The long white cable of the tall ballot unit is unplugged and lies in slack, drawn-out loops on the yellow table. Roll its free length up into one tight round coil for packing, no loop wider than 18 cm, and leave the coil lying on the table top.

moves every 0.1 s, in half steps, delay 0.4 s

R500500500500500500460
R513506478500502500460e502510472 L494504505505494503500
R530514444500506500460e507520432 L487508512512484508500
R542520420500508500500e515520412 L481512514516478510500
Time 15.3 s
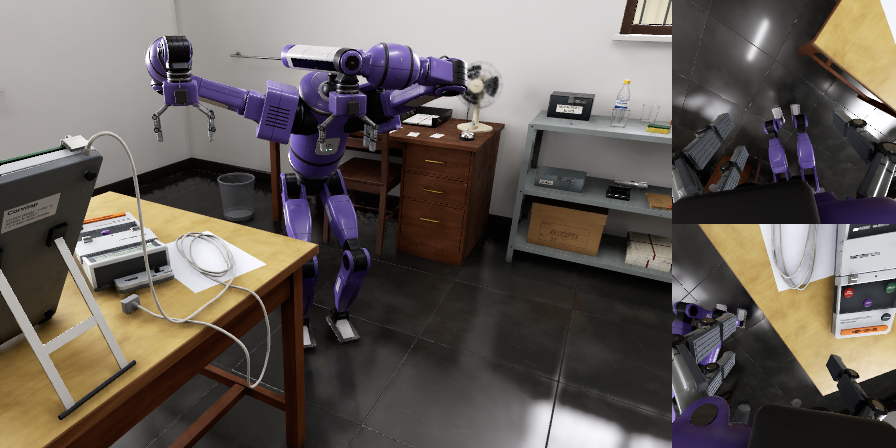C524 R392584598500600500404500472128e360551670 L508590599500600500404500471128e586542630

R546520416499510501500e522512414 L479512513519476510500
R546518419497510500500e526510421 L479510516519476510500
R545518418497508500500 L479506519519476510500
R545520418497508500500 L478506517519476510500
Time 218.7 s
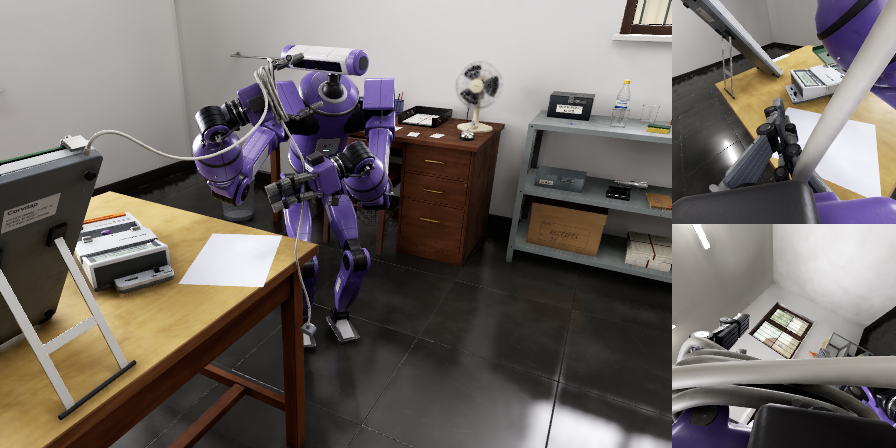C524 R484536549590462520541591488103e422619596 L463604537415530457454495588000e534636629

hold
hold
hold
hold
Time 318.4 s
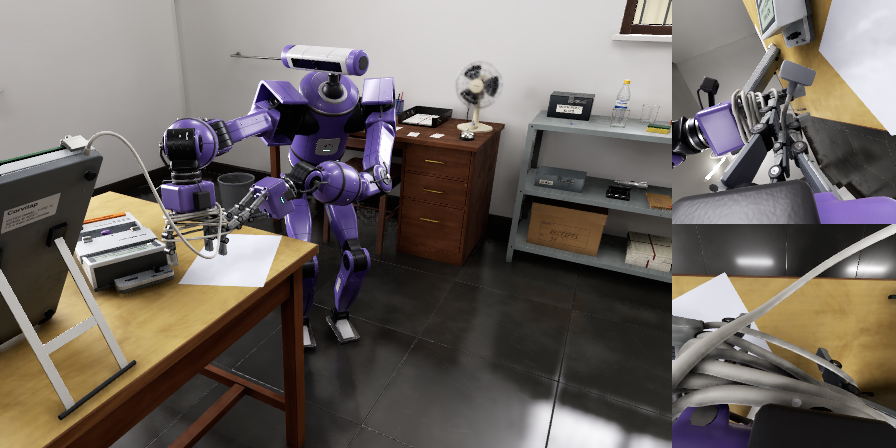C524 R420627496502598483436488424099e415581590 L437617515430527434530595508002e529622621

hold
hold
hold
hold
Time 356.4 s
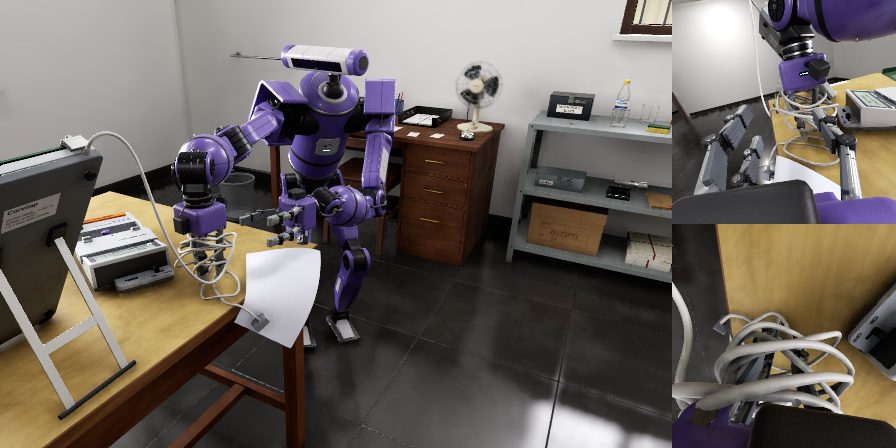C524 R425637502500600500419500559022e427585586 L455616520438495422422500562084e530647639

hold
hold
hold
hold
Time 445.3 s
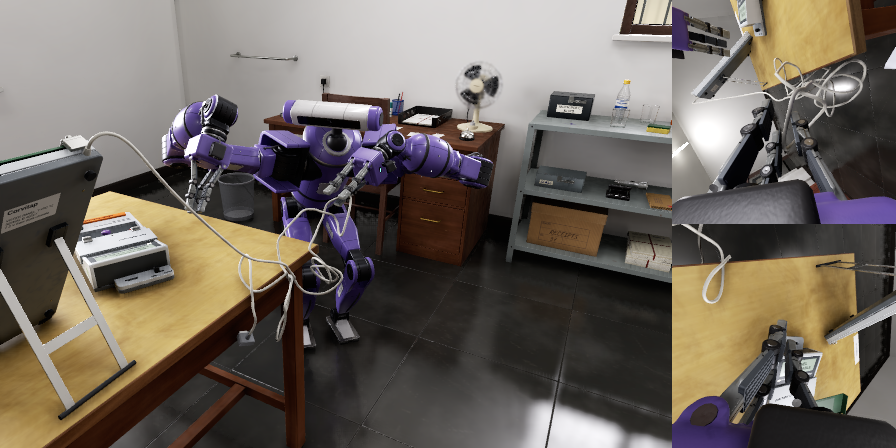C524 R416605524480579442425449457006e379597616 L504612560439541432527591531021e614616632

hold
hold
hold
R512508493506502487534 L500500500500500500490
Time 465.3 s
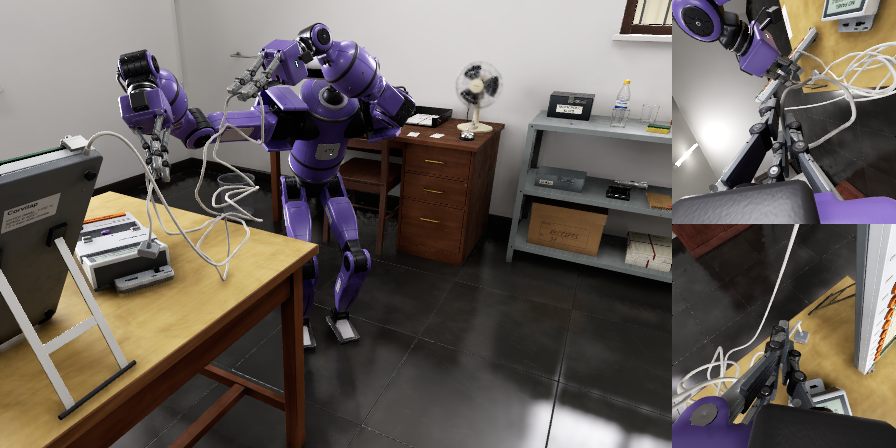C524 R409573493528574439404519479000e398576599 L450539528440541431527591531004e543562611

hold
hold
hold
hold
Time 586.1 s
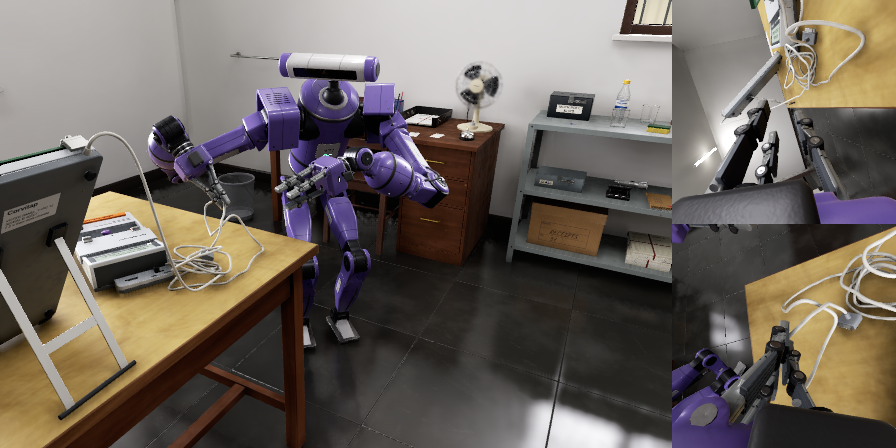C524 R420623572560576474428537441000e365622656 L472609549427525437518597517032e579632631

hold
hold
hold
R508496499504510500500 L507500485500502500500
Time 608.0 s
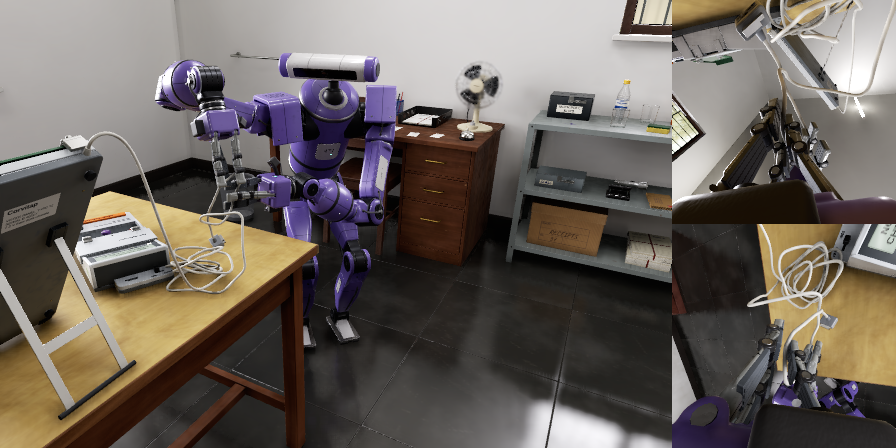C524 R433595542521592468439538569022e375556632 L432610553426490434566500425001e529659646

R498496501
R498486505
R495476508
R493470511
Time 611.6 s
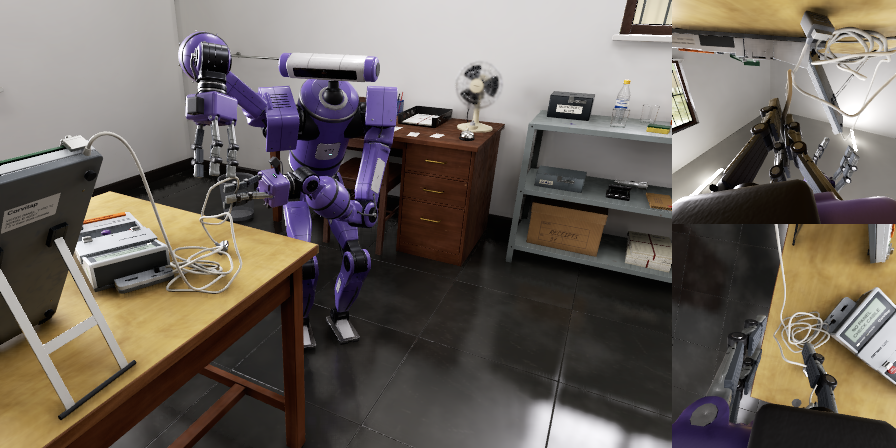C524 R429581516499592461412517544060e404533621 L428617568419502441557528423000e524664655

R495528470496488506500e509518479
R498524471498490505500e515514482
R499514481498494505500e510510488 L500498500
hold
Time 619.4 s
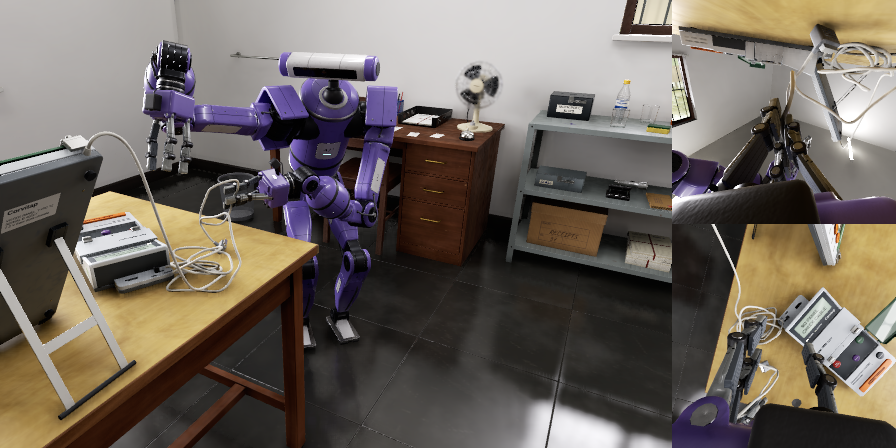C524 R400581529491593463409507540060e380571617 L427618570418504443555534424000e524664657

R508498499500498500500
R504498499
hold
R500500500
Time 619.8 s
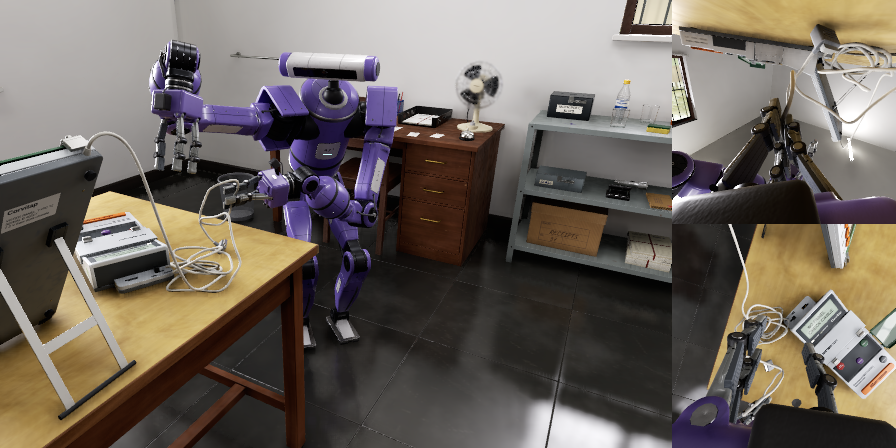C524 R405581528491593464407505537060e382570615 L427618570418504443555534424000e524665657

hold
hold
R517518489501500497536 L513502506503500503500
R537536478 L528506513506500504500
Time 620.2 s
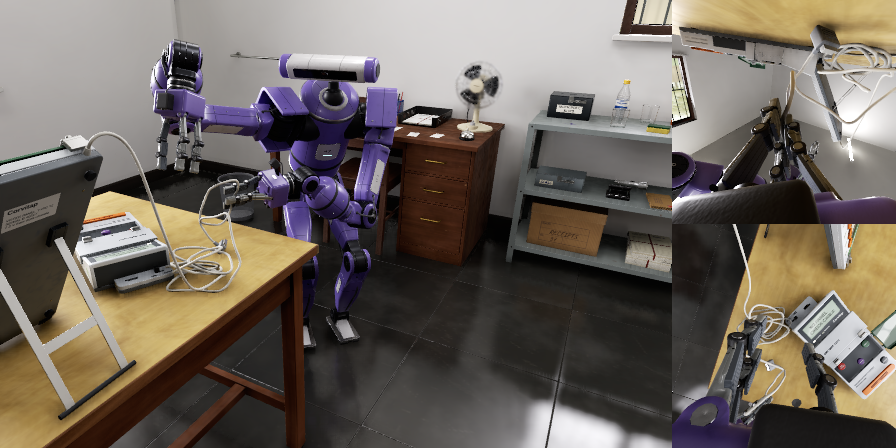C524 R406580528491593463407505536060e382570614 L427619570418504443555534424000e523665656

R545546471501498497500 L535508515508500504500
R543544471501498497500 L533506515508500504500
R542542474502500495500 L530504517508500504500
R543542473 L531506516508500504500
R542544474501498497500 L533506515506500504500
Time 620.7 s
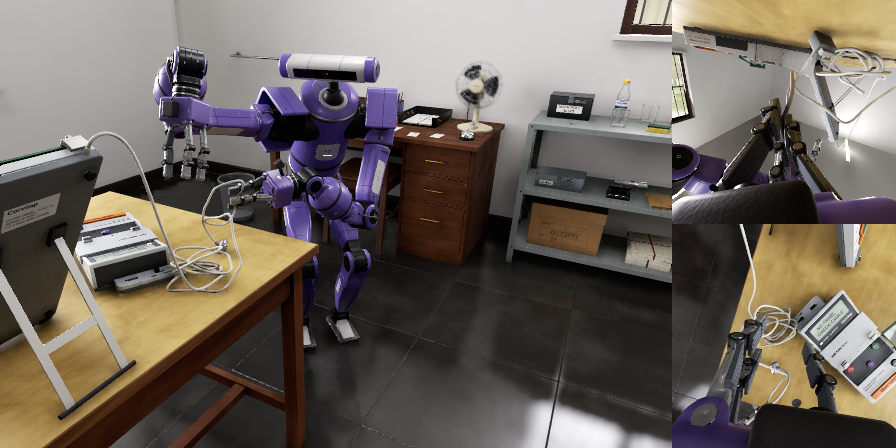C524 R411585525493593464407506536060e384572612 L431620572418504443554538425000e525667658

R537544478503498497500 L531506516506500504500
R530546483505500496500 L531506516508500504500
R527548488506500498500 L531506516508500504500
R524548491506500500500 L533506515506500504500e525506521
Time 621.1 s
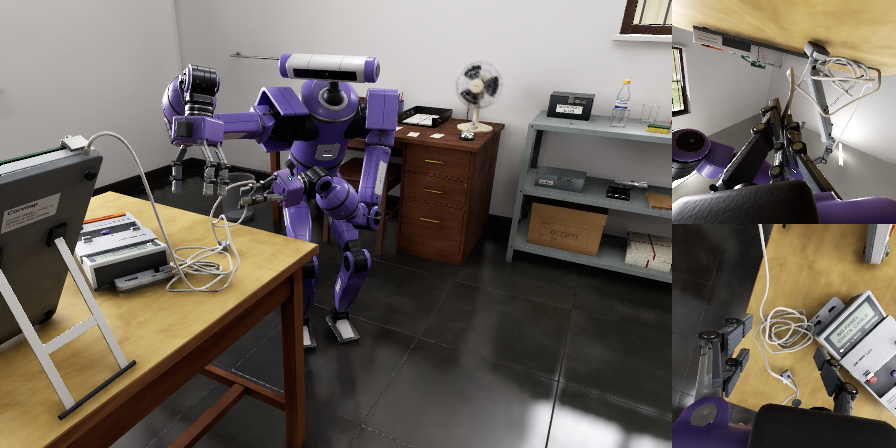C524 R419594520495594465407508536095e389577606 L437620575418505443553543427000e528670663

R521548494508500499500 L531506516506500504500e527506520
R520548497510500498500 L531506516506500504500
R520552497510500498500 L529508515507500502500
R521550494508500499500 L518504508
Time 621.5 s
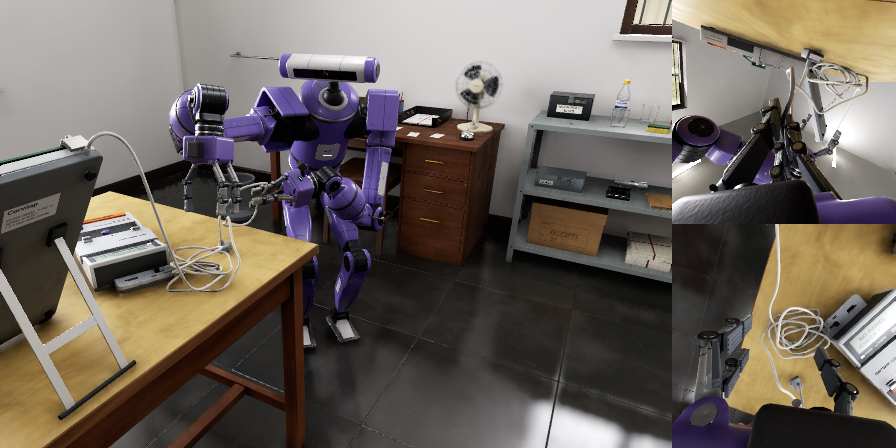C524 R427605515497595469407509535096e393582602 L445622579418505443552549430000e532672667

R519546495508500499500 L505500502501500502500
R512528498
L500500500
hold
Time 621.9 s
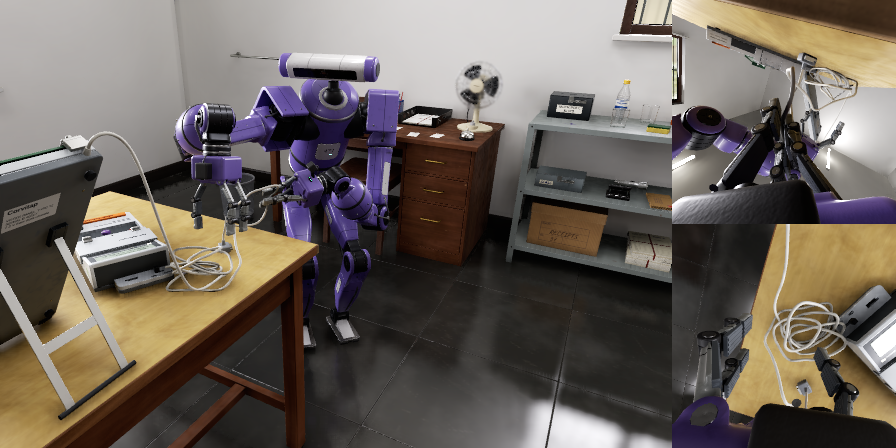C524 R432616514498597477407507536096e397587599 L452623583418506443551553432000e537674672

hold
R500512496504500500500
R499522492508500499500
R499526492508500499500
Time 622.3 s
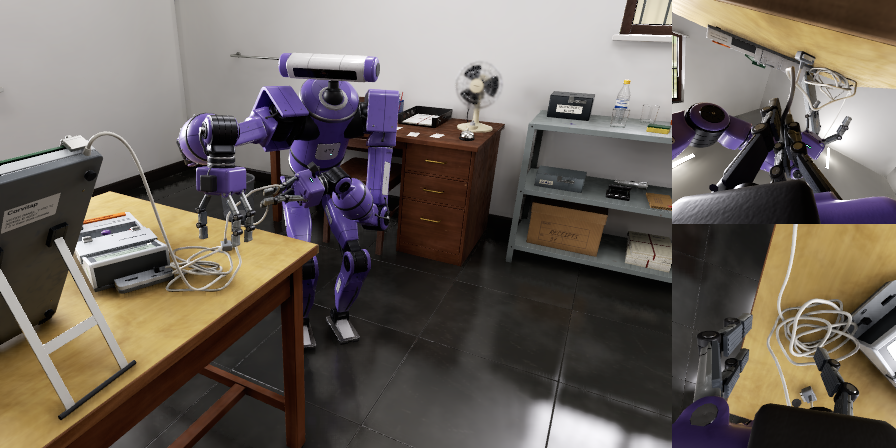C524 R434621514498598479407506536096e399589598 L452623583418505443551553432000e538674672

R498526494508500499500
R500530496508500499500
R500534496508500499500
R499538498508500499500
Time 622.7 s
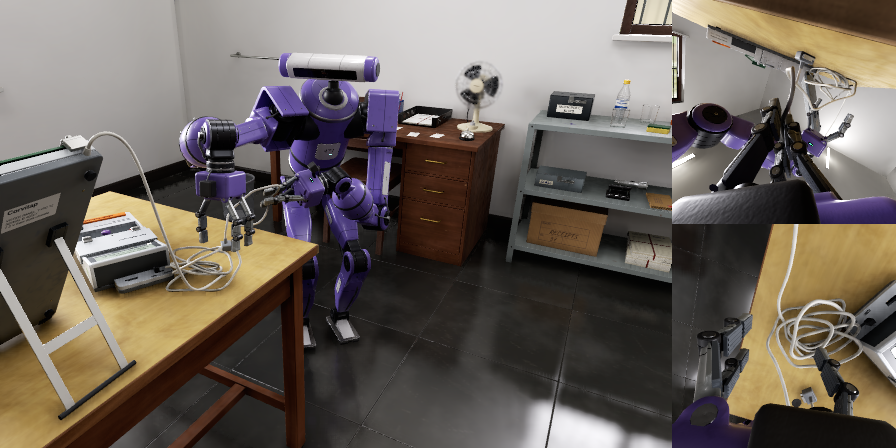C524 R434624513499599483407505536096e401590596 L452623583418505443551553432000e538674672

R500538500508500499500
R500534500506500500500
R500532500506500500500
R499530498506500500500
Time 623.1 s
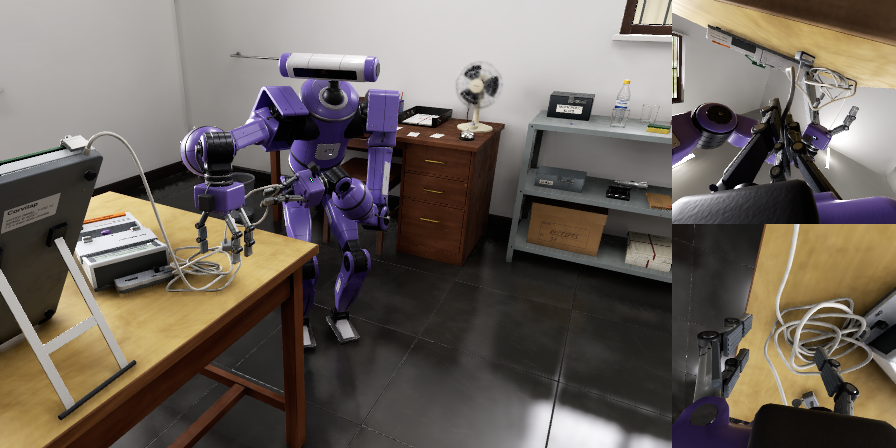C524 R434631512499599490407503537096e405592594 L452623583418505443551553432000e538674672

R499530498506500500500
R502530499506500500500
R500528500504500500500
R500516500502500499500
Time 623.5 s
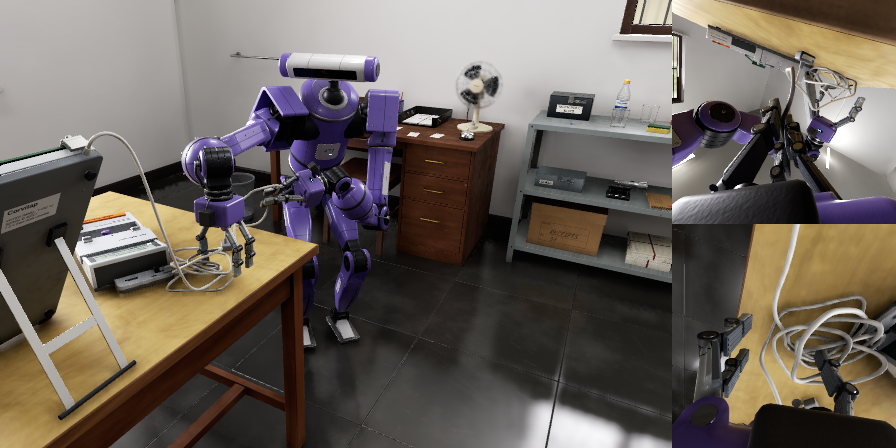C524 R433639512500600496407501537096e407595593 L452623583418505443551553432000e538674672

R500506500
hold
hold
R498500501500500500460
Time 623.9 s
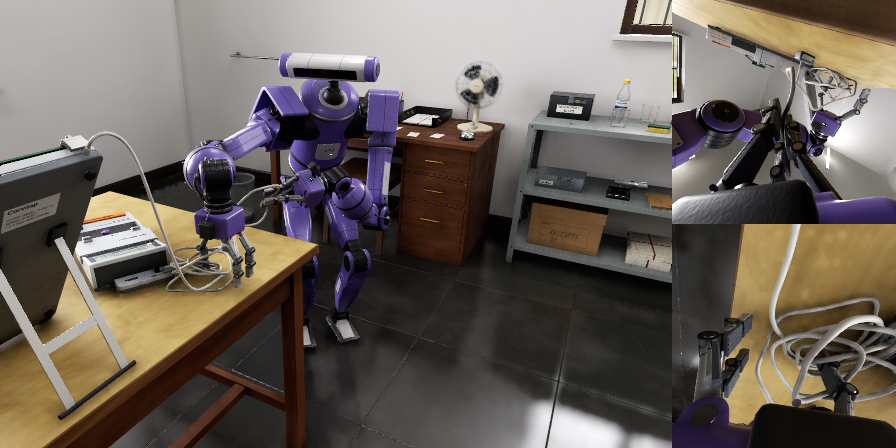C524 R433645512500600500407500537096e410597592 L452623583418505443551553432000e538674672

R496500501500500500460
R496500501500500500460
R496500501
R494500502500500500460
R494500502500500500460
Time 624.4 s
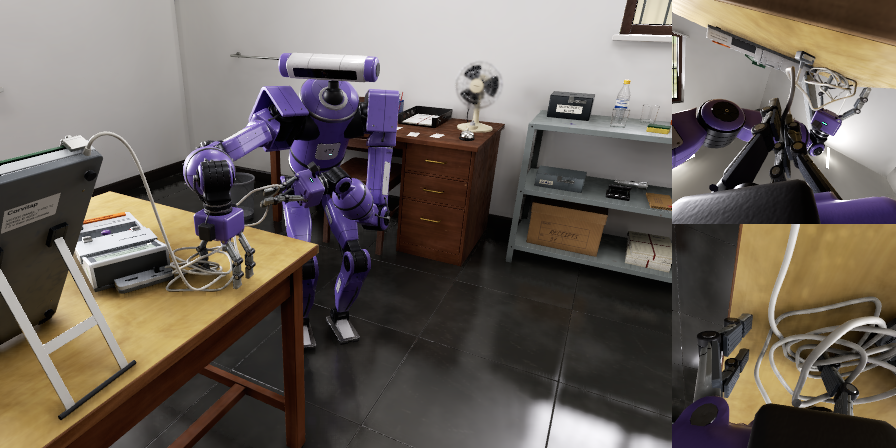C524 R433645512500600500407500537096e410598592 L452623583418505443551553432000e538674672

R494500502500500500490
R496500501500500500460
R496500501500500500460
R498500501500500500490
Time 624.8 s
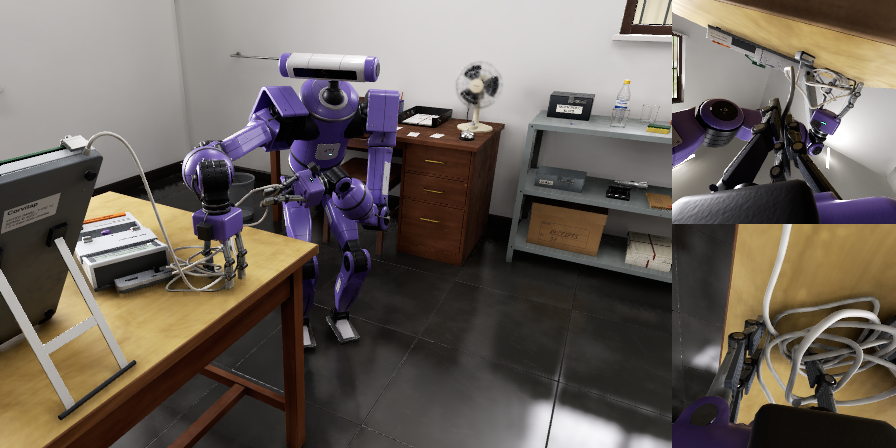C524 R432645512500600500407500537056e410598592 L452623583418505443551553432000e538674672

R498502501500500500490
R498502501500500500460
R498500501500500500490
R500500500500500500490
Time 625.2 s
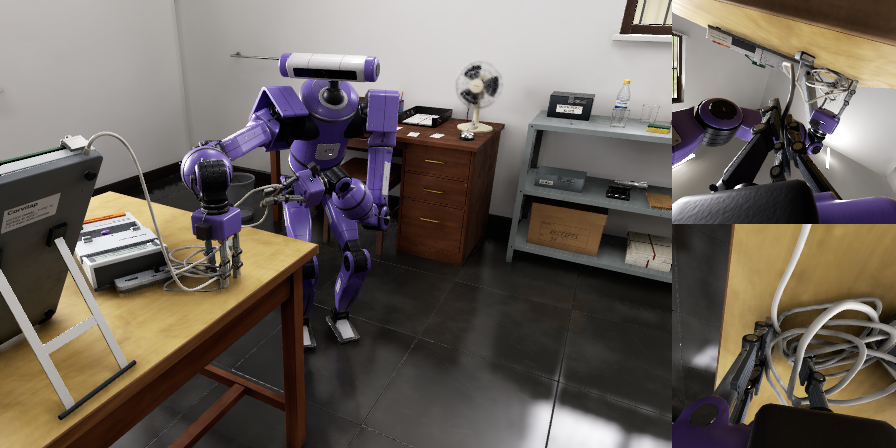C524 R431645512500600500407500537039e409598593 L452623583418505443551553432000e538674672

R500500500500500500493
R500502500500500500494
R500500500500500500492
R500500500500500500494
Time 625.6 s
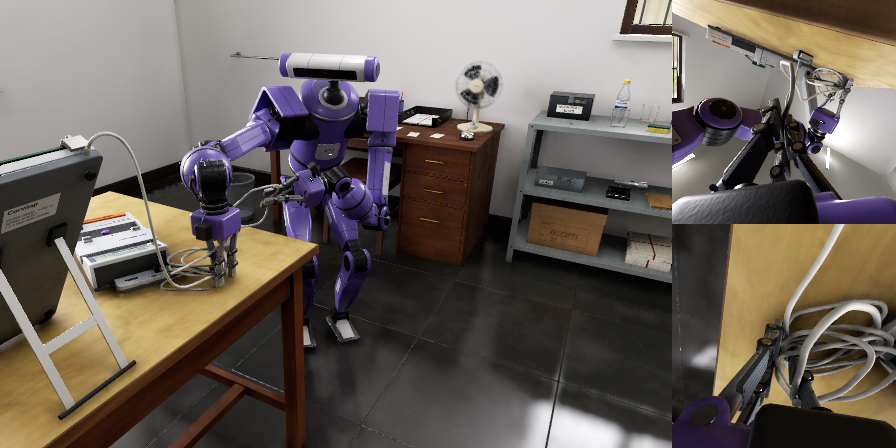C524 R431646513500600500407500536013e409598593 L452623583418505443551553432000e538674672

R500500500500500500494
R500500500501502502494
hold
R501500502500500500500
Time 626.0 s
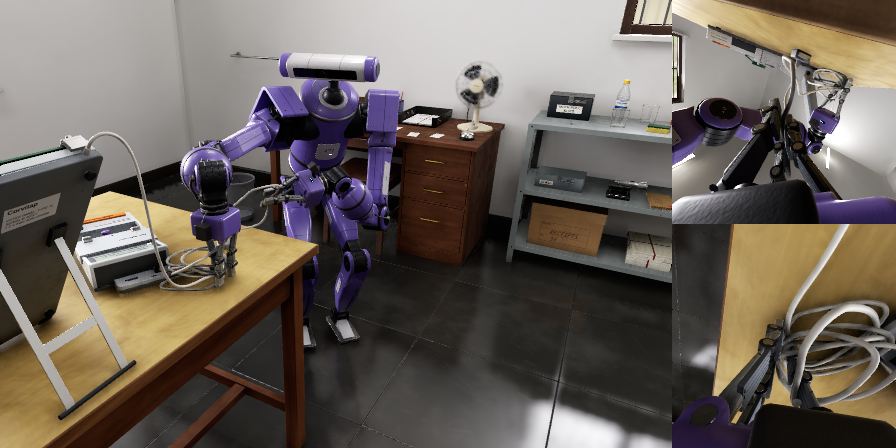C524 R431646512500600500407501536011e409598593 L452623583418505443551553432000e538674672

hold
hold
hold
R500486500498502501500
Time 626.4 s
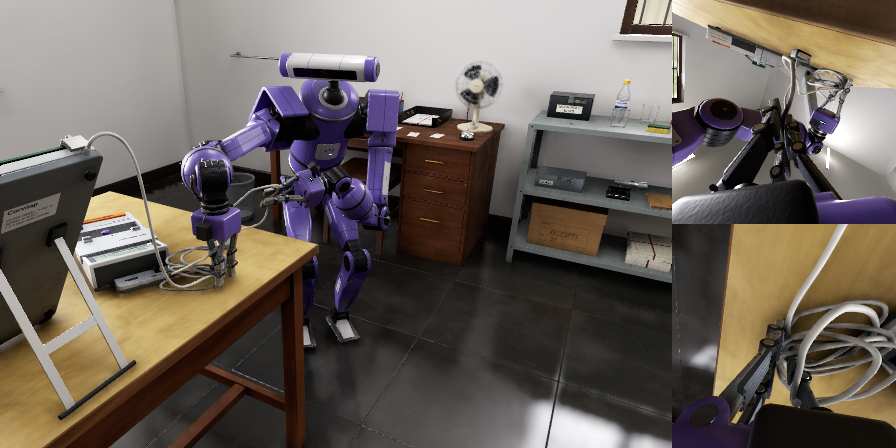C524 R431646512500600500407500536010e409598593 L452623583418505443551553432000e538674672

R502470499496502500500
R503462501496500500500
R503464501496500500500e492482501
R504464500496502500500e491480503
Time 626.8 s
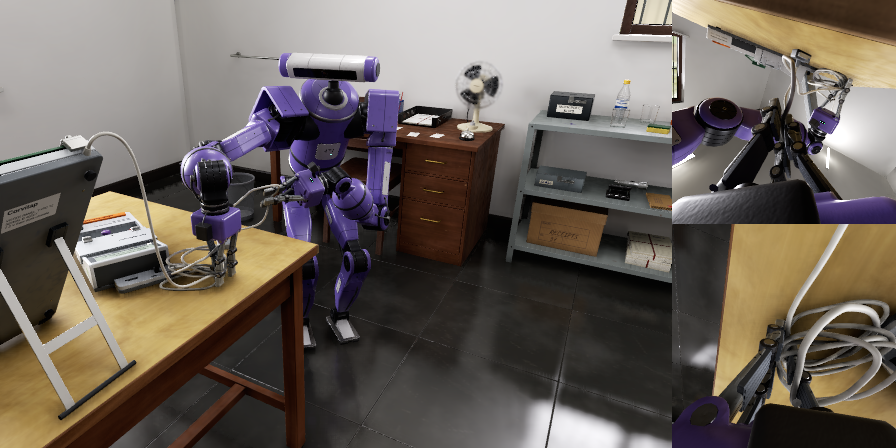C524 R431645513500600500407500536010e409598593 L452623583418505443551553432000e538674672

R504464499496502500500
R504462499496500500500
R506462498494500500500
R506462498491500499500
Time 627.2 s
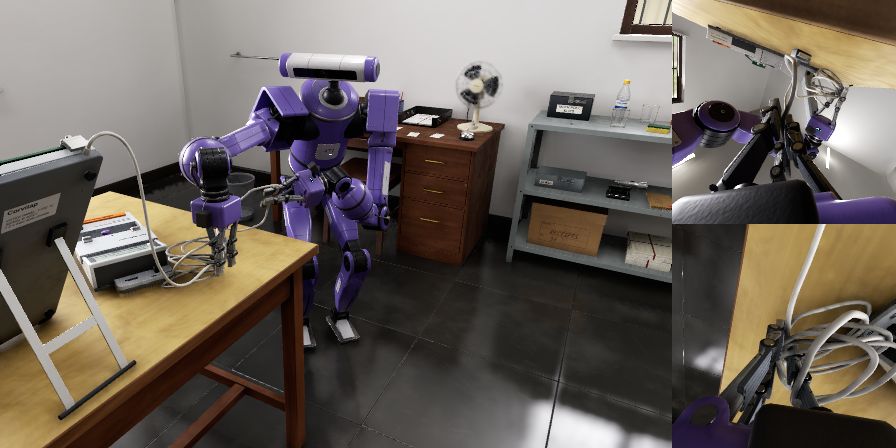C524 R432638513500600496407502536010e407595593 L452623583418505443551553432000e538674672

R504460499491500499500
R504460499493500498500
R505462496492500501500
R505462496492500501500
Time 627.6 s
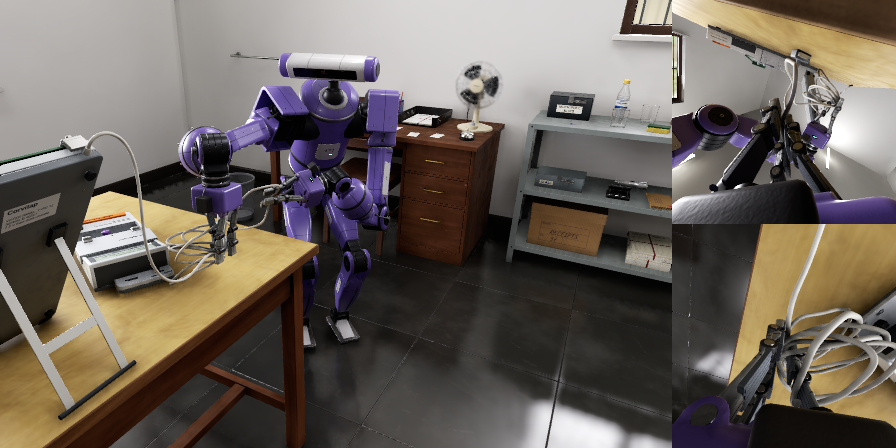C524 R433630512501600491407504536009e406592594 L452623583418505443551553432000e538674672

R506460498491500499500
R506460498491500499500
R503464497492500501500
R503478497
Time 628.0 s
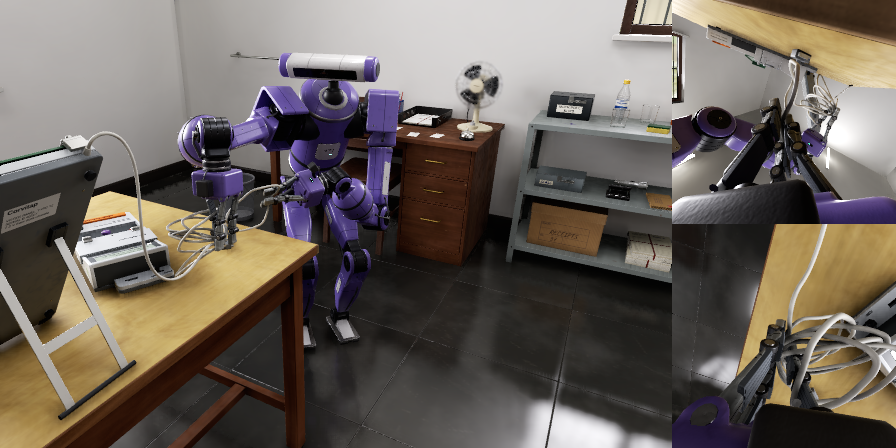C524 R434622512502599486407507536009e404589595 L452623583418505443551553432000e538674672

R502492499
R500500500500500500500
hold
hold
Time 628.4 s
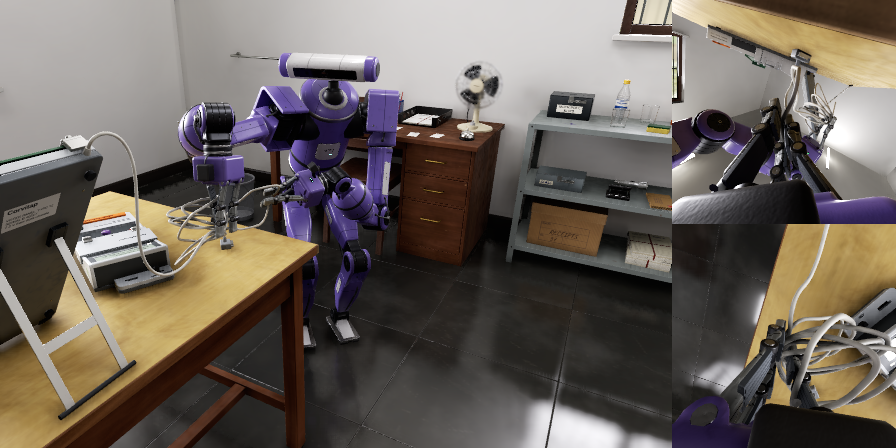C524 R435613511502598479407509535009e403587595 L452623583418505443551553432000e538674672

hold
R500496500498498501500 L500500496488500491500
R500492500496496501500 L499500492476502481500
R503490501494494502500 L499500492471502479500
R503490501494494502500 L498500494472502481500
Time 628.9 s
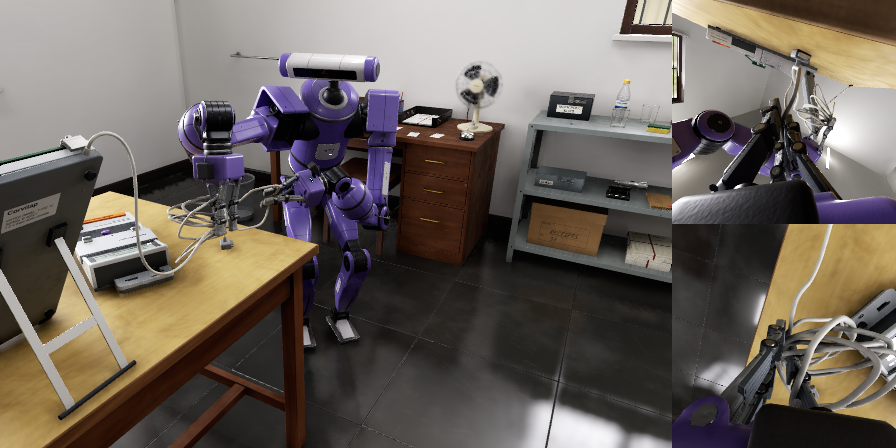C524 R435613511502598479407510535008e403586595 L452623583418505443551553432000e538674672

R500490500494494502500 L498500494472502481500
R500490500496494500500 L499500492471502479500
R500492500496494500500 L499500492471502479500
R500492500494496502500 L499500492472502481500
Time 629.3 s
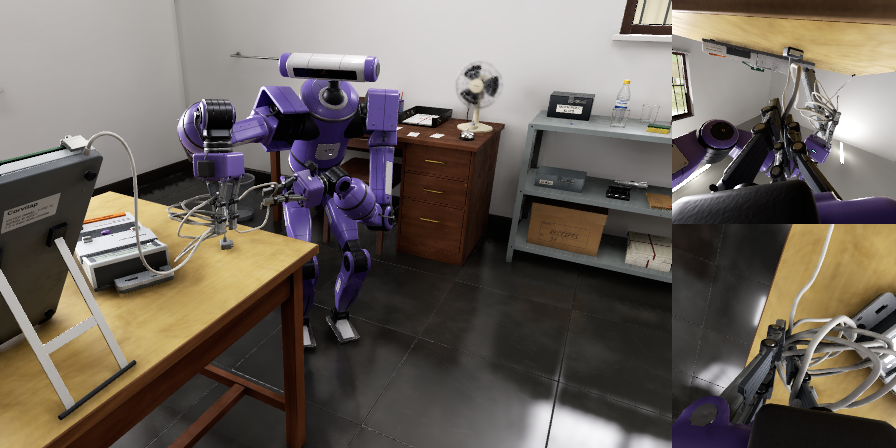C524 R435612511502597477406510532008e402586596 L452623582418506443555537425000e542673669

R502492499494496502500 L498500494473502480500
R503490501494494502500 L500498494472502481500
R501490502496494501500 L497500492471502479500
R500490500496494501500 L499500492471502479500
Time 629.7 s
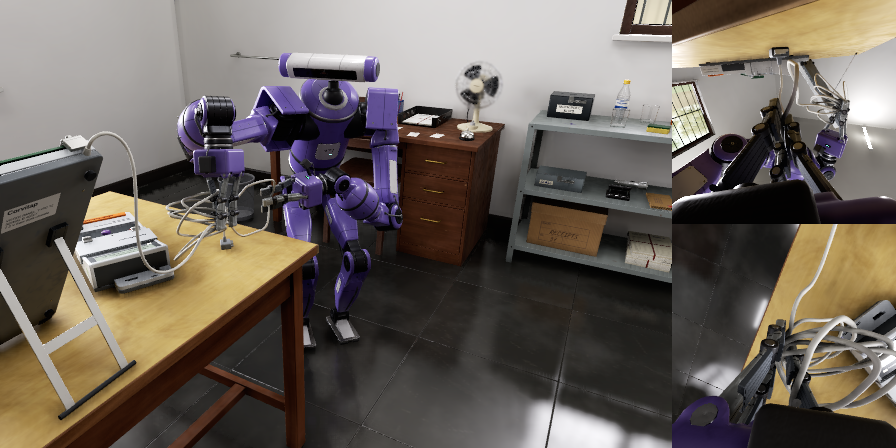C524 R435610511503596474405511528008e401586597 L451623580418507443558511419000e549670663

R500490500494494502500 L499500492472502481500
R502490499494494502500 L499500492472502481500e529478474
R500492500496494500500 L499500492473502478500e528476473
R500494500496494501500 L499500492473502480500e525476474
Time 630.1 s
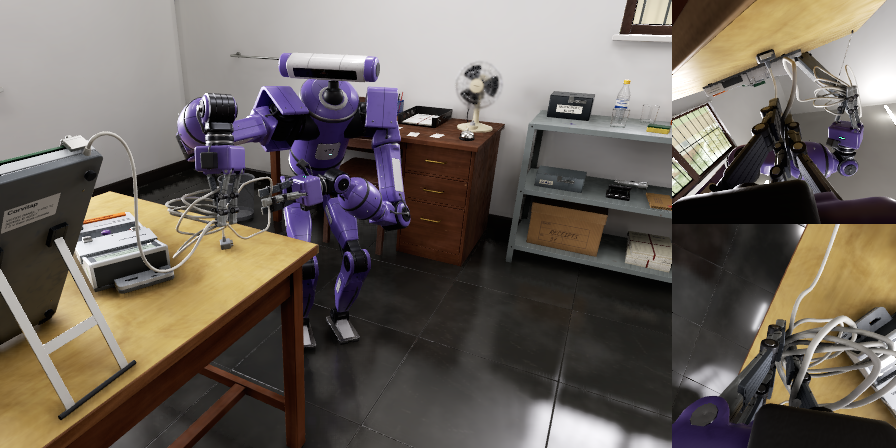C524 R436608511503595470403510524008e399585597 L451623578419507442556484419000e555667658

R500494500496496501500 L498504488473502480500
R503496501496496501500 L497504486473502478500
R503496501498496501500 L496504484473502478500
R500498500499496503500 L496506484473502480500
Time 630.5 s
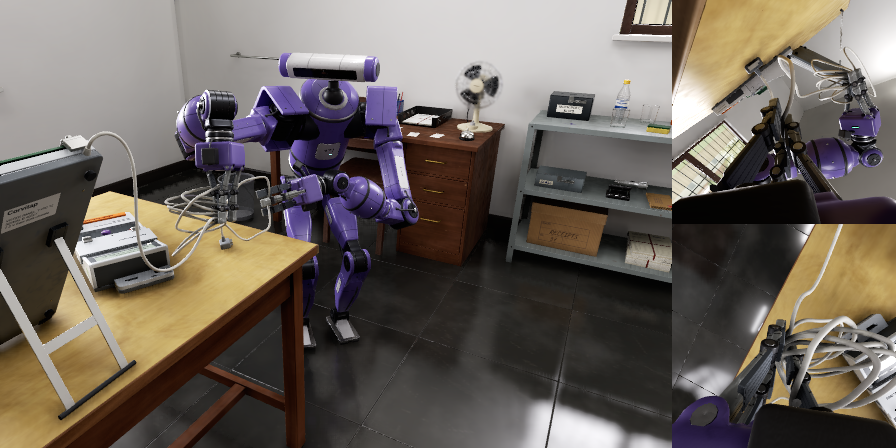C524 R436606511504594467402511519008e398585598 L451623576419508442550458424000e560662653

R500498500499496503500 L498506484473502480500e507484485
R500498500499494503500 L498506484473502478500e500492489
L496506484473502478500
R500498500498496501500 L496506484473502480500e500490487
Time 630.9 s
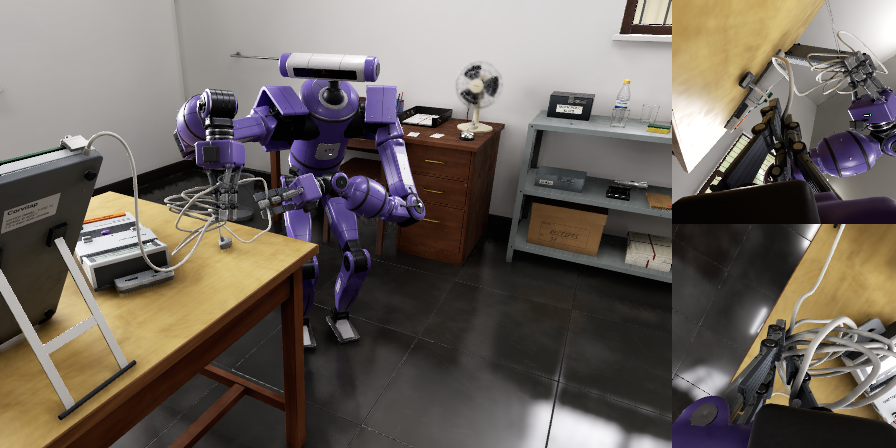C524 R436605511504594465402510516008e397585599 L450624573420509441541436435000e565657647

R501498502496496501500 L496506484473502480500e495496493
R501498502499496503500 L496506484475500479500e492498495
R500498500499496503500 L496506484475500477500e492498495
R502498499499494503500 L498508484473502478500e492498496
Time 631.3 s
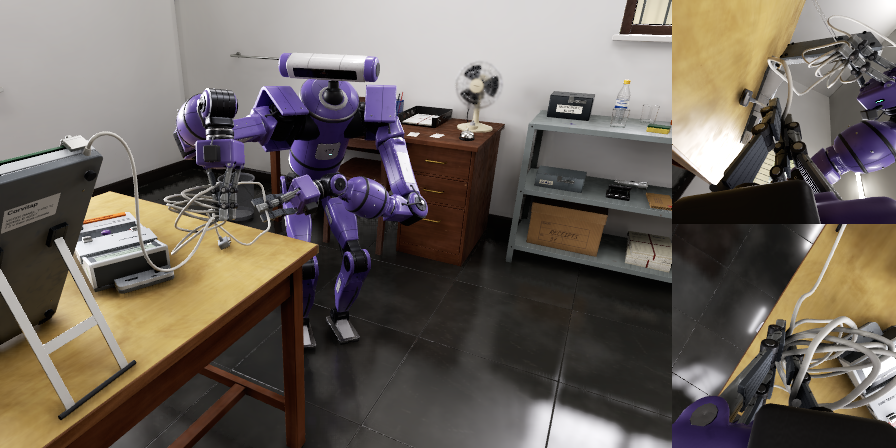C524 R436605511504594465401509512008e397585599 L449626570420510441528419449000e566654644

R501498502499494503500 L498506484473502480500e492500496
R503498501498496501500 L498504482473502480500e490500497
R500498500498496501500 L496506482473502478500e490500495
R500498500499496503500 L496506484475500479500e492498496
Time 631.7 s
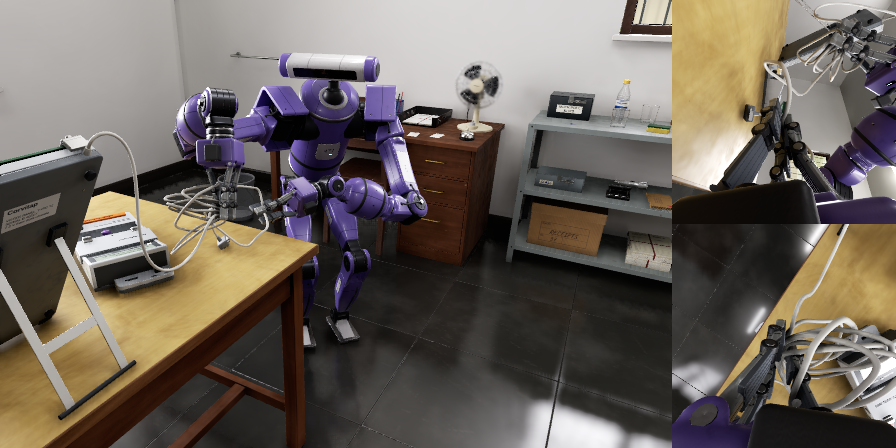C524 R436605511504593464401508509008e396585600 L449627566421511439513407466000e565653642

L499504492485500488500e496500500
hold
hold
hold
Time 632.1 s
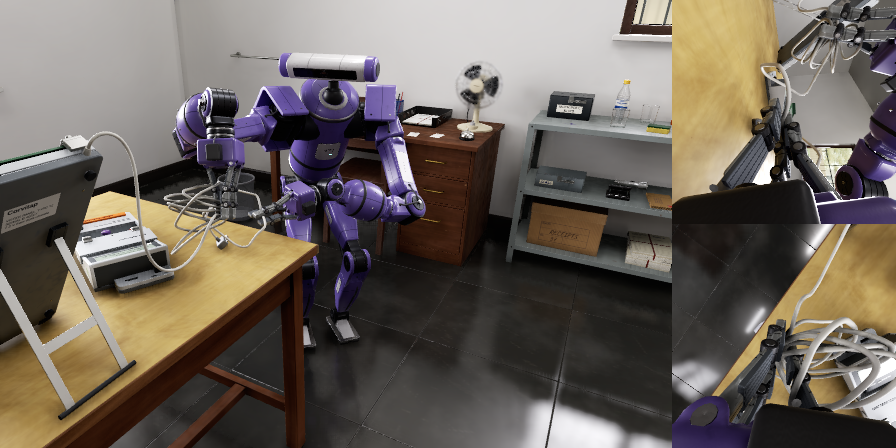C524 R436605512504593463400507506008e396584600 L448628562422511439497401486000e563653641

hold
hold
hold
hold
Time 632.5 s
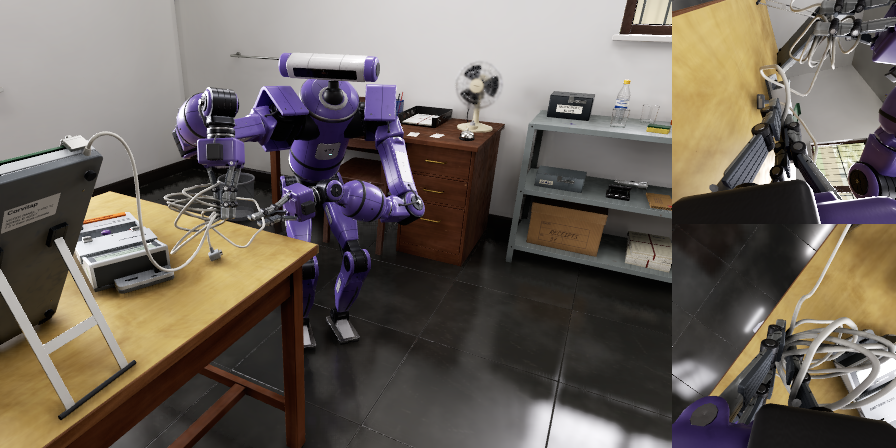C524 R436604512504593463400506505008e396584600 L448629561422511438492401493000e562653641

hold
hold
hold
hold
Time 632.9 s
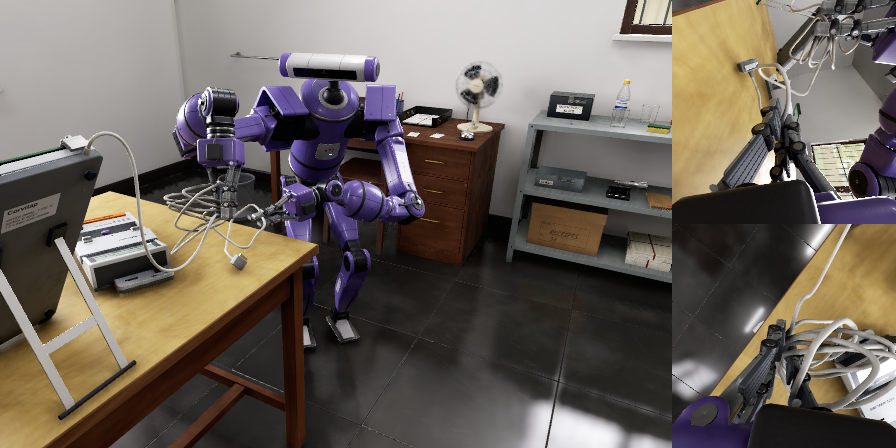C524 R436604512504593463400506505008e396584600 L448629561422511438492401492000e562653641

hold
R499488496498500501500 L497492486500498500500
R499480492496500500500 L494484472
R498476490496498500500 L492480467500498500500
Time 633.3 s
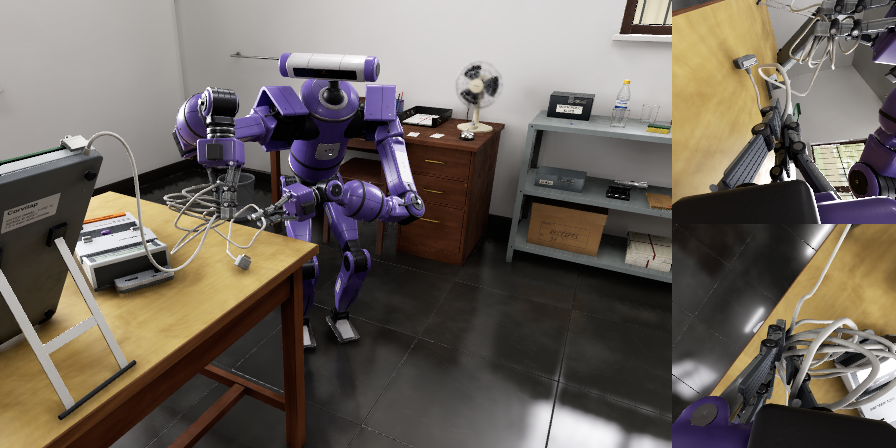C524 R436604512504593463400506505008e396584600 L448629561422511438492401492000e562653641

R498476490496498500500 L494482466500496500500
R498476490496500500500 L494482466
R497478491496500501500 L492484467499496498500
R498478490496500501500 L489488466499496498500
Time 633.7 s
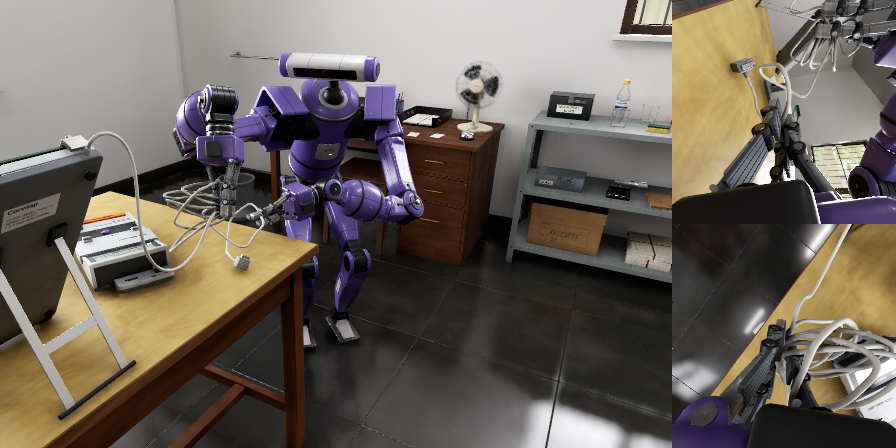C524 R436602511504592462400507505008e396584599 L447627558423511437492401492000e561651639

R498482490 L487494464500494500500
R498486488496500501500 L484498463500494500500
R499490485 L482498462500494500500
R499494485497500499500 L482498462502494499500
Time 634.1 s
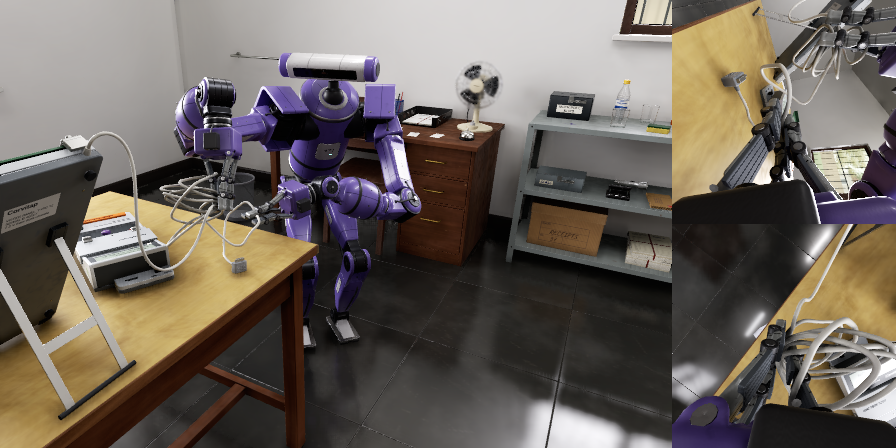C524 R436597508505591460400507504008e398582598 L446623551425511435492401492000e557647634

R500496487 L482500464501494497500
R498496488 L482500464
R497498486 L484500463500494500500
R499498485498500501500 L482498462500494500500
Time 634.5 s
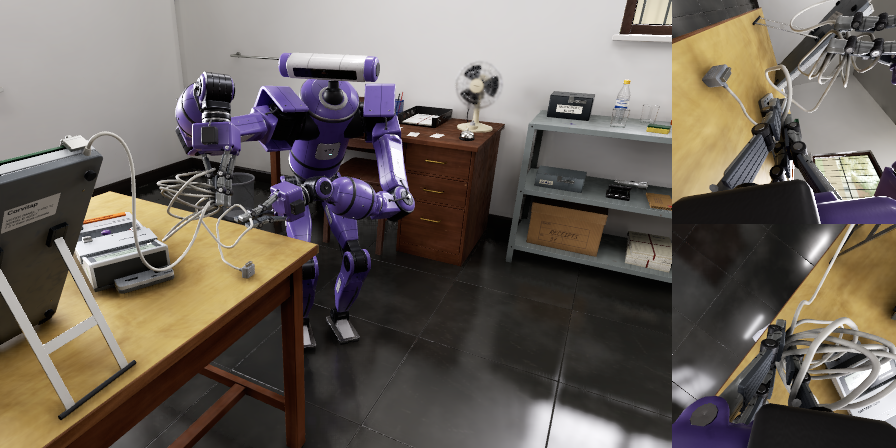C524 R436594506504591458400507504008e400581597 L442622542427512433492401492000e551644631

R499498485 L482498462502494499500
R499496485 L482498464502494499500
R499498485498500501500 L482500464501494497500
R499498485 L482498464499494498500
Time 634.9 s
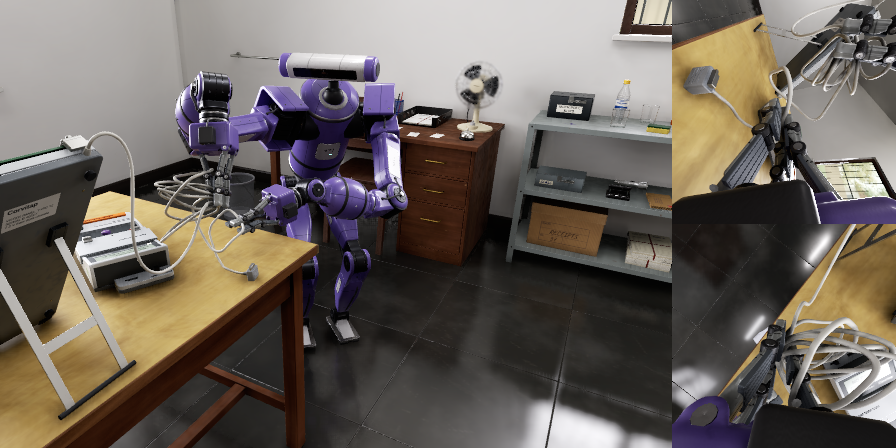C524 R435594503505590458400508504008e402580596 L438622534430513430491401491000e544641628

R500496487 L483498466500496500500
R500496494498500501500 L491500480
L498500494500498500500
hold
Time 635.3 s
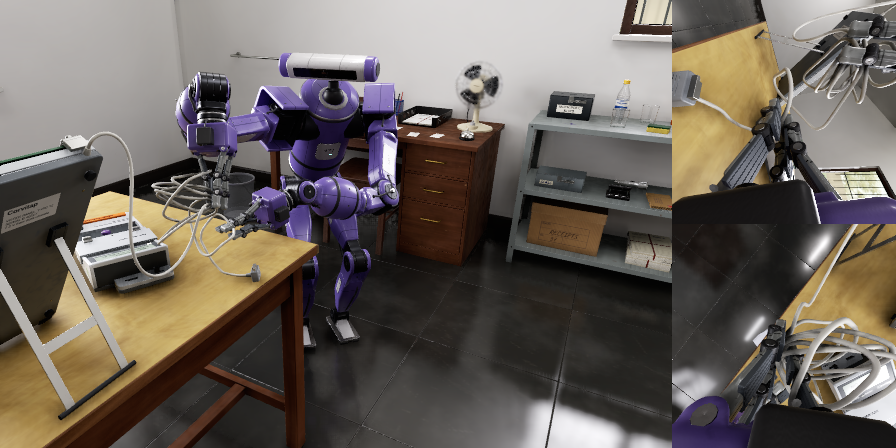C524 R435594500505590457400508504008e405580594 L434622525433514427491401489000e536636624

R500500500
hold
hold
hold
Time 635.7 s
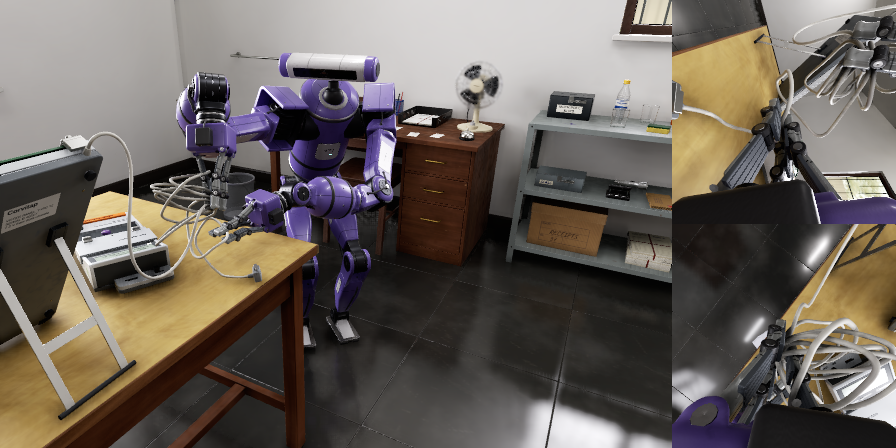C524 R435593498505590456400508504008e406580593 L432622521434514426491401489000e532633623

hold
hold
hold
hold
hold
